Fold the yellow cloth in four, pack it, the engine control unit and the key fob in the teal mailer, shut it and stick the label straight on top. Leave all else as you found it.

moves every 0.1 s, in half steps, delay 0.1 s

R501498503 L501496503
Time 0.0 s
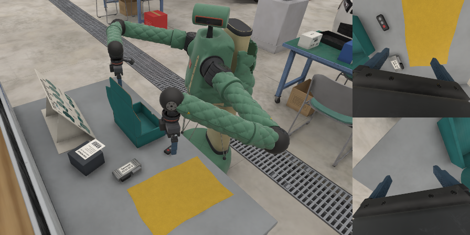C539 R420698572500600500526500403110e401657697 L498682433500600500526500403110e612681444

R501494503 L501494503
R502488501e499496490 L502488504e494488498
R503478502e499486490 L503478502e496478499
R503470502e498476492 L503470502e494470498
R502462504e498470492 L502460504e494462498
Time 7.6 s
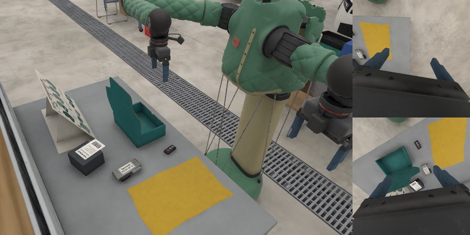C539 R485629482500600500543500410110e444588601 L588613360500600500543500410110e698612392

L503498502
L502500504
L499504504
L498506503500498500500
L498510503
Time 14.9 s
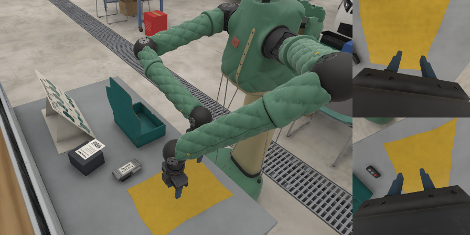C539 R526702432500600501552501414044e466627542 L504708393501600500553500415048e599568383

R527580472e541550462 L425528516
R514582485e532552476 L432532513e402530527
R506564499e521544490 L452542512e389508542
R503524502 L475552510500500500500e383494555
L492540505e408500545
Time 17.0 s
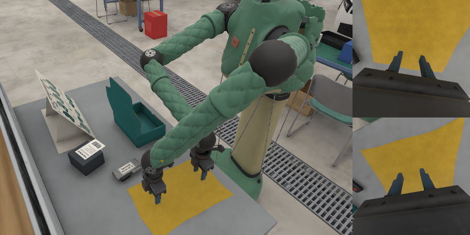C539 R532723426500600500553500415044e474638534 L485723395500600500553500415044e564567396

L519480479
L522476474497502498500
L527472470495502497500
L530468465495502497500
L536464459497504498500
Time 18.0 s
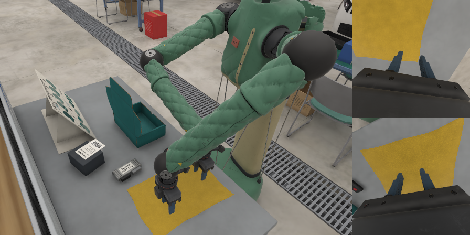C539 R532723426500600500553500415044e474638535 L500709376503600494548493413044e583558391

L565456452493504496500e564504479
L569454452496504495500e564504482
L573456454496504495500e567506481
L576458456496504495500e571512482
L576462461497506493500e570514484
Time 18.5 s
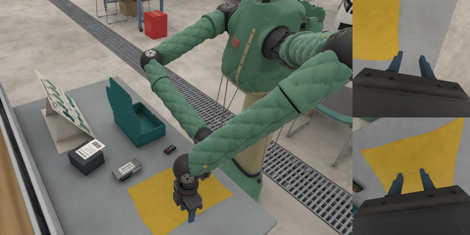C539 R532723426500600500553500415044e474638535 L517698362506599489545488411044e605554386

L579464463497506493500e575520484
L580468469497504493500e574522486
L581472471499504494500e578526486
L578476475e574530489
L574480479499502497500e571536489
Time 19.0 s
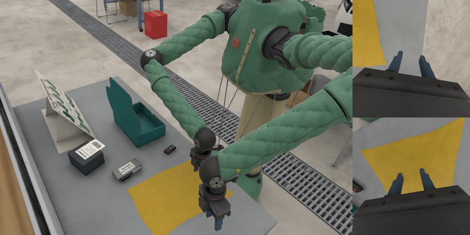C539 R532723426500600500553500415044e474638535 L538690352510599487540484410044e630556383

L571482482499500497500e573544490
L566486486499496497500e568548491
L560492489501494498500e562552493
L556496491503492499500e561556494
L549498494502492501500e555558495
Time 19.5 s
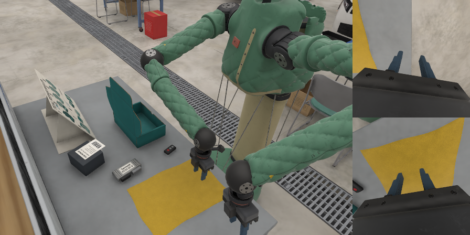C539 R532723426500600500553500415044e474638535 L555687347512599488541484410044e654566382

L544502498502490501500e548562496
L539504502502490501500e543564497
L534508506502490501500e537564498
L527510510502490501500e528564497
L519512515503492502500e528574497
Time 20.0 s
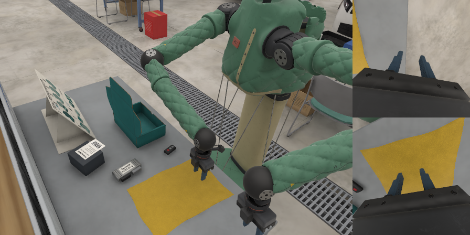C539 R532723426500600500553500415044e474639535 L566689346511599491548487413044e671581383

L511516519503494502500e528590497
L505518522502494504500e525606497
L499516523503494502500e518614498
L491516525503496502500e517624499
Re511510490 L485518526503496502500e512632500
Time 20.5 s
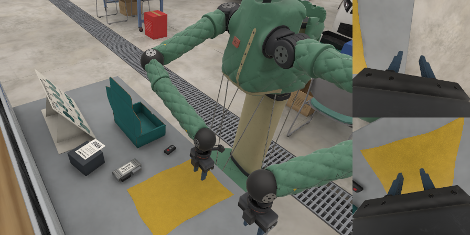C539 R532723426500600500553500415044e474639535 L567694349509599495555491417044e678595383

L479514529502498504500e503640502
L467516533504498505500e493652503
L467516533502498504500
L463508531502498504500
L462504530502500504500
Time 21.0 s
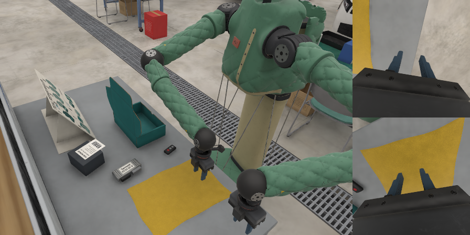C539 R532723426500600500553500415044e474639535 L560699356506600498557495418044e679619383

L462502530
L460502532501502503500e465580503
L460500532
L461496527501500503500
L460496529499500504500
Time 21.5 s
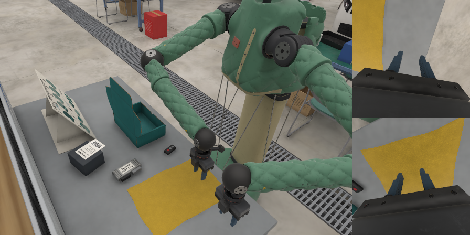C539 R532723426500600500553500415044e474639535 L550701363504600500556498417044e672638384

L464494527499502504500
L466494526
L469492523
L470492521499502502500
L474492521
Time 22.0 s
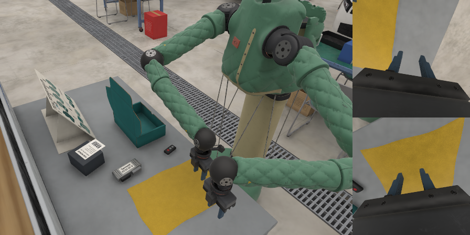C539 R532723426500600500553500415044e474639535 L539701370502600500556499417044e664649384

L478492519501502503500
L483492515
L485492512
L489494510
L493496507
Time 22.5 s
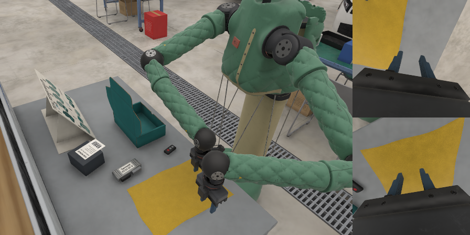C539 R532723426500600500553500415044e474639535 L534699374500600500554500416044e659654385

hold
hold
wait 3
L503494502
hold
hold
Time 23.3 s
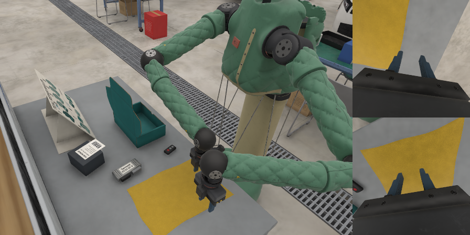C539 R532723426500600500553500415044e474639535 L533699374500600501554500416044e658655385

hold
L466510519
L432522532
L412530540497502501500
L413528539
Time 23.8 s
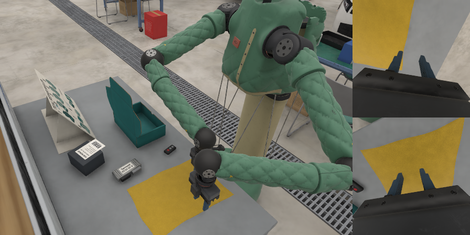C539 R532723426500600500553500415044e474639535 L526702377500600501554501416044e651661386

L413528542
L414526540
L416528541
L418528538
L419528536
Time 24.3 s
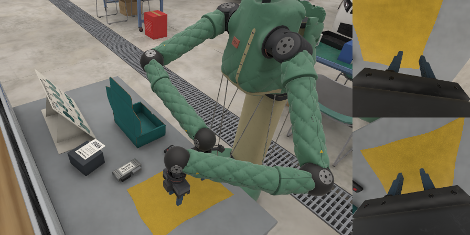C539 R532723426500600500553500415044e474639535 L503710387500600500554500416044e627676391

L422532535
L441544528499502502500
L465548518
L485532509
hold
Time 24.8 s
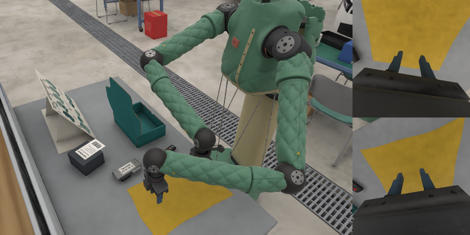C539 R532723426500600500553500415044e474639535 L486721395500600500553500415044e611684398

L501496503
hold
hold
hold
hold
L500496500
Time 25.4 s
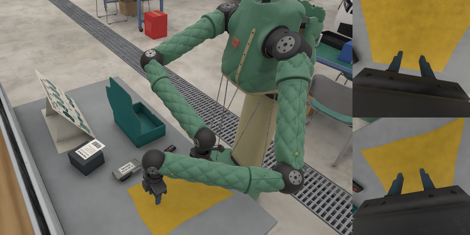C539 R532723426500600500553500415044e474639535 L485723395500600499553500415044e610684398

hold
hold
hold
R501508503498498499500 L502508504
R503526502 L503526502501498498500
R506542502499498502500 L503542502
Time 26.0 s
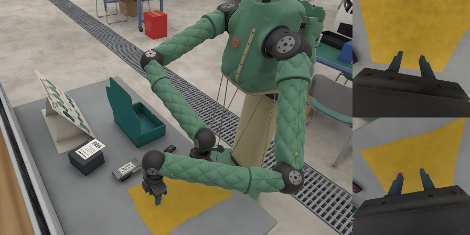C539 R532723426500600500553500415044e474639535 L485724395499600499553500415044e610684398

R507546500499498502500 L502546501500498500500
R506536499 L503536499
R502520501 L503518502
R501506503 L502508504
L501506503
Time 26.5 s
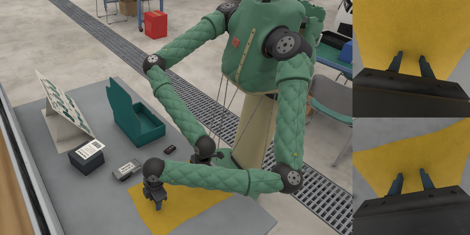C539 R533733425500600500554500416044e477645534 L485733394500600500554500416044e611687400

R499504504 L501504503
hold
R501502503500500500490 L502502501501500498490
hold
R502502501500500500490 L504502501500500500490
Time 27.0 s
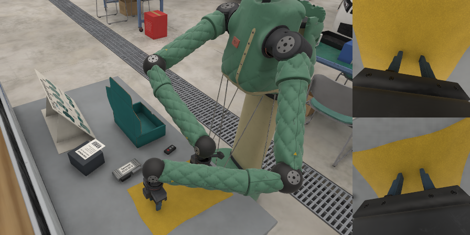C539 R533733425500600500554500416035e477645534 L485733394500600500554500416044e611687400

R503502499500500500490 L504500501499500502490
R504502501500500500490 L504500501500500500490
R504502501498500499490 L503502499500500500490
R504502501498500499490 L503502499500500500490
R502502501500500500490 L504500501500500500490
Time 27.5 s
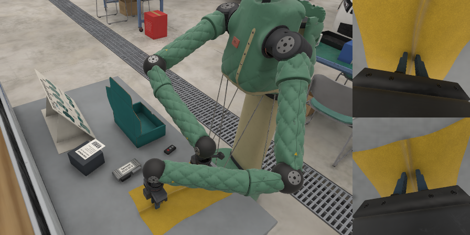C539 R534733424500600499554499416021e478646534 L485733394500600500554500416014e611687400

R503500499500500500490 L504500501500500500493
R503502499500500500493 L503502499500500500495
R504502501500500500495 L503502499
L502500501
hold
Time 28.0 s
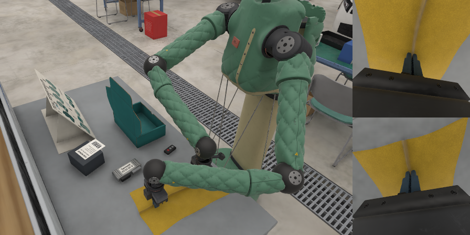C539 R534733424500600500554500416003e478646533 L486733393500600501554501416002e612687400

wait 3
R506468499 L505468496
R508434495 L508434491
R510414492e500462486 L509412489
R510414492e501460484 L509414494498498499500
R510412492e503464485 L509410494
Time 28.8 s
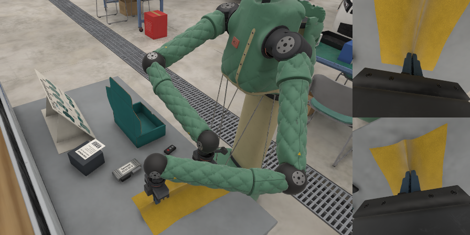C539 R535721422500600500554500416003e477641532 L487721391500600500554500416002e613684397

R510416492e505468484 L508414491
R508418491e506464483 L508416491e492448471
R507424493e506466483 L507424493e497432460
R505448496 L506446494e497450472
R501480503 L501480503e492480490
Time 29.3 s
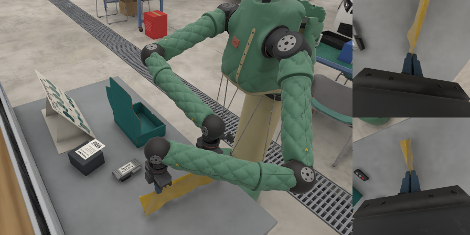C539 R537700419500600500554500416003e476629530 L489700388500600499555499416002e613671390

R488512523 L488512523e482498502
R476530541 L474530540e469512511
R469538551 L467536550
R469540551498500499500 L469540551497500501500
R472538546497500498500 L472538546496500499500
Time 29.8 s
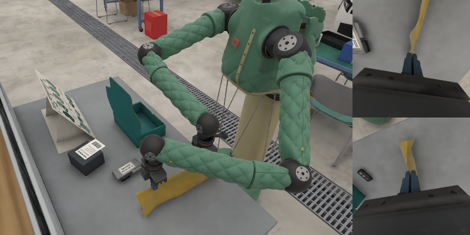C539 R532706427500600500554500416003e472630535 L484706396501600500555499416002e609670390

R476540544495500497500 L476538544493500496500
R477540540492500495500 L477536540492500495500
R478540541490500493500 L477538540490500493500
R478536538488500492500e477536554 L478538538490500493500
R478538538488500492500e480536554 L478538538487500494500
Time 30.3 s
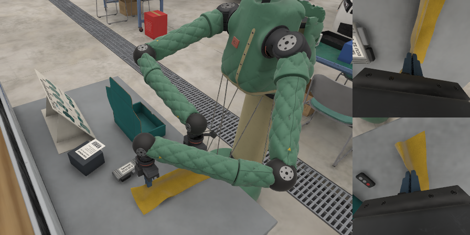C539 R525717437504600493554492416003e464639549 L477717406505600493555491417002e600677395

R478538538488500492500e481536555 L478538538487500494500
R479538536490500493500 L479538536490500493500
R479538536490500493500 L479538536490502493500
R480536535490500493500 L479534532490500493500
R488522523493500496500 L488520523493500496500
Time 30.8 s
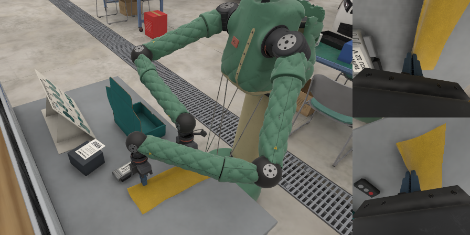C539 R519727447511598483553480418003e458647565 L471728416511598483553480418002e590681402

L496504509
R503496502
R503498502
hold
hold
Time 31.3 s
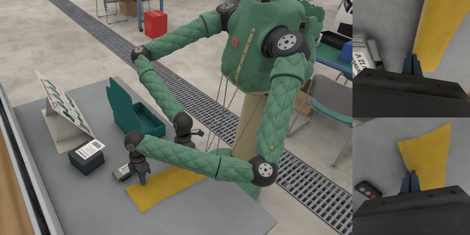C539 R518730448512597481553478418003e457650570 L470730417512597481553477418002e588682403

R501496503 L499498504
L499498504
hold
R503498502
hold
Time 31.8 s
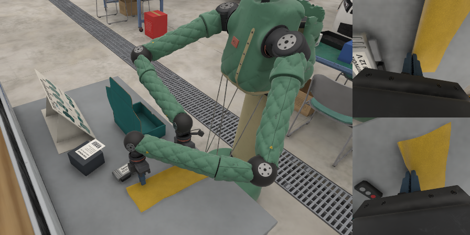C539 R518729448512597481553478418003e457650570 L470730417512597481553477418002e587682404

L501496503
R501496503500500500528 L501496503500500500528
L501494503
R502494501
L501494503
